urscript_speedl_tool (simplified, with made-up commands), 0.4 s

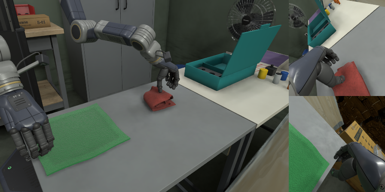R -240 354 376, -1 100 0, 77 1 -63, 30, tips 15 24 124, 21 69 125, 4 69 125, -12 70 122, -28 72 109. L 103 377 738, 0 100 0, -84 0 -55, 48, tips 15 -14 124, 21 -78 126, 4 -76 125, -13 -74 122, -28 -79 110. Base. Camera 1262, 2 49 87, 100 -3 0

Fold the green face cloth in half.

right: speedl(in_tool([0.007, 0.008, 0.014, 0.00, 0.00, 0.00]), a=5)
right: rq_move(177)
right: set_thumb([0.000, 0.000, 0.000])
right: set_index([0.000, 0.000, 0.000])
right: set_middle([0.000, 0.000, 0.000])
right: set_ring([0.000, 0.000, 0.000])
right: set_little([0.000, 0.000, 0.000])
left: speedl(in_tool([0.040, 0.083, -0.069, 0.00, 0.00, 0.69]), a=5)
left: rq_move(120)
left: set_thumb([0.000, -0.007, 0.000])
left: set_index([0.001, 0.003, 0.002])
left: set_middle([0.000, -0.002, 0.001])
left: set_ring([0.000, -0.007, 0.000])
left: set_little([0.001, -0.002, -0.001])
set_base([0.000, 0.000, 0.000])
